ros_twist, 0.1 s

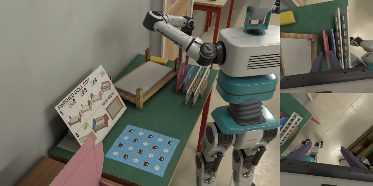R 344 -275 366, 0 0 -100, 0 -100 0, 128. L 406 221 177, 0 0 -100, -57 -82 0, 30. Base. Camera -1154 786 1103, 80 -15 -58, -18 -98 0

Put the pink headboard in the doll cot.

right_twist: {linear: {x: 0.000, y: 0.000, z: 0.000}, angular: {x: 0.00, y: 0.00, z: 0.00}}
right_gripper: {position: 0.128}
left_twist: {linear: {x: 0.001, y: -0.002, z: -0.162}, angular: {x: 0.00, y: 0.00, z: 0.00}}
left_gripper: {position: 0.030}
cmd_vel: {linear: {x: 0.000, y: 0.000}, angular: {z: 0.00}}
